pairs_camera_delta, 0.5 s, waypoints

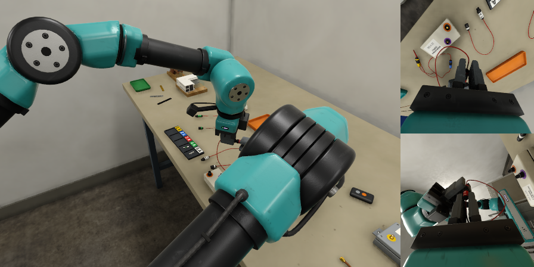R 124 30 718, -94 -18 30, -8 94 32, 9. L 80 11 738, 3 68 74, 33 -70 63, 11. Camera 600, -4 -81 -59

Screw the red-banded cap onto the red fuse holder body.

R: position x=-1 y=+0 z=+0 grip=+14 | L: position x=+0 y=+0 z=+0 rotation rx=+0.0 ry=+0.2 rz=-0.2 grip=-11
